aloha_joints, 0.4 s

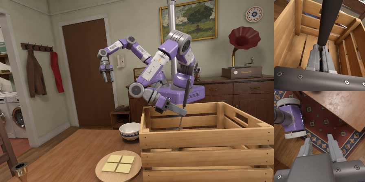R joints 36 21 31 98 -10 64 -92, 440 -234 333, 0 37 -93, 100 0 0, 40. L joints 23 53 14 90 -67 102 -5, 361 403 205, -64 60 -48, 62 77 15, 8. Torso joints 263. Camera 826 800 418, -51 -84 -17, -84 53 -9
[0.410, 0.921, 0.248, 1.574, -1.171, 1.779, -0.088, 0.09, 0.621, 0.367, 0.534, 1.719, -0.171, 1.113, -1.607, 0.43, 0.263]

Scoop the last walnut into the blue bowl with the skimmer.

[0.413, 0.908, 0.287, 1.562, -1.149, 1.706, -0.078, 0.00, 0.621, 0.366, 0.535, 1.720, -0.171, 1.112, -1.607, 0.43, 0.263]
